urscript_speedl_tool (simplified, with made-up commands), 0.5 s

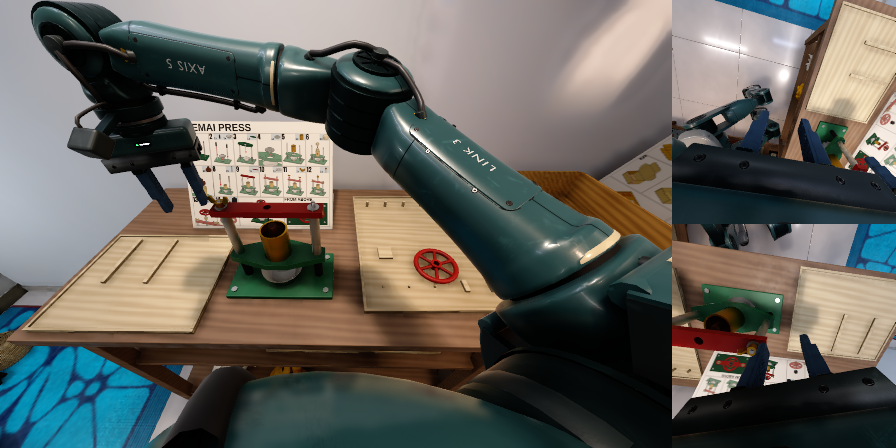R -257 224 309, 1 100 1, -94 2 -34, 44. L -368 165 78, 0 100 0, 1 0 100, 42. Base. Head -24 42. Camera 466, 0 67 74, 100 0 0

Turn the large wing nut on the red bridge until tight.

right: speedl(in_tool([0.011, -0.089, 0.004, 0.00, 0.00, -0.76]), a=5)
right: rq_move(154)
left: speedl(in_tool([0.000, 0.000, 0.000, 0.00, 0.00, 0.00]), a=5)
left: rq_move(158)
set_base([0.000, 0.000, 0.000])
set_head([0.00, 0.00])
